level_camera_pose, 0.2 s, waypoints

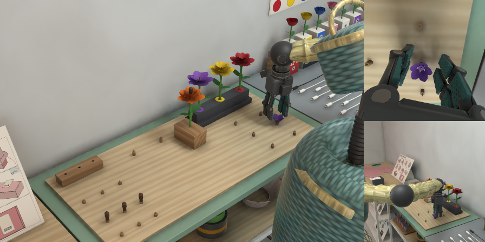R 341 1068 1612, 0 100 -1, 92 1 38, 49. Base. Camera 1126, 0 57 82, 100 0 0
R585767653500600499592501538049 B500500500

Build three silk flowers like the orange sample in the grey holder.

R585767653500600500592500538036
